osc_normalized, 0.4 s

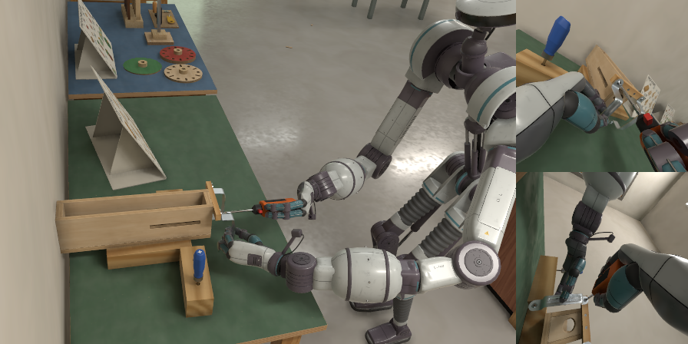R 759 205 967, 100 5 -5, -2 87 49, 35, tips 21 32 153, 30 87 154, 6 88 154. L 858 219 895, 10 -95 -29, -99 -10 -2, 1, tips 22 -46 153, 30 -68 155, 7 -68 155. Base. Camera 1145 1197 1888, -26 -76 -60, -97 23 13

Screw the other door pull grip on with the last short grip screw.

[0.027, -0.004, -0.005, 0.000, 0.000, 0.000, 0.65, 0.000, 0.000, 0.000, 0.000, 0.000, 0.000, 0.000, 0.000, 0.000, 0.000, 0.000, 0.000, 0.000, 0.000, 0.000, 1.00, 0.000, 0.000, 0.000, 0.000, 0.000, 0.000, 0.000, 0.000, 0.000, 0.000, 0.000, 0.000]
